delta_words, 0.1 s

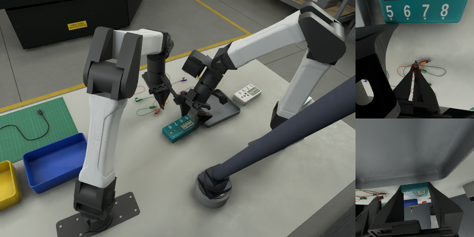R 80 614 553, -46 80 -37, 64 1 -77, 60. L -23 602 619, 0 99 14, -89 6 -45, 7. Camera 631, 4 73 68, 100 -6 0

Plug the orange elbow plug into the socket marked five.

R right 0 open 15 L right 0 close 7
